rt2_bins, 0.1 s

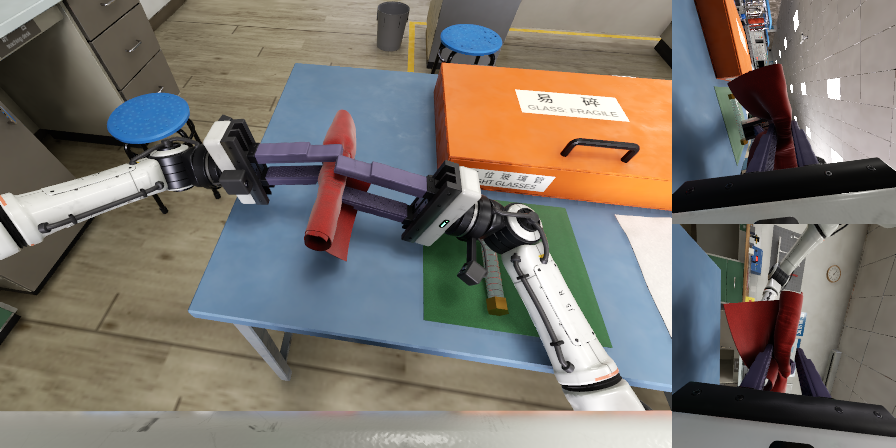R 430 -5 150, 14 96 25, -3 -25 97, 42. L 461 0 150, -15 -97 17, 2 17 98, 26. Base. Head 0 55. Camera 142 0 457, 57 0 -82, 0 -100 0

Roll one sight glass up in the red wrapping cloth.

0 127 126 128 126 128 128 171 128 128 128 128 128 128 217 128 128 128 128 128
